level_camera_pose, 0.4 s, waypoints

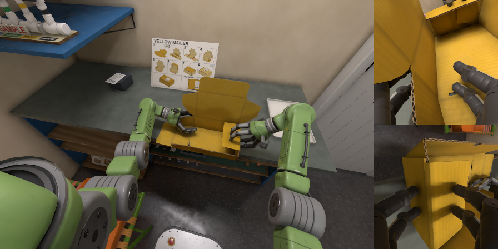R 228 584 400, -59 79 15, -77 -61 19, 49, tips 18 -32 147, 18 33 148, -18 32 148, -18 -33 147. L 43 623 527, 93 34 -14, -26 35 -90, 49, tips 18 33 147, 18 -32 146, -18 -33 147, -18 34 146. Base. Head 14 50. Camera 1464, 0 77 64, 100 0 0
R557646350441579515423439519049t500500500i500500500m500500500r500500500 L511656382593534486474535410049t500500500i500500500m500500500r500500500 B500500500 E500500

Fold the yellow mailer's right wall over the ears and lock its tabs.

R554646336440579514424438519046i500498499m500499500 L511658381593534486473535410034i500504499r500511501 E499500
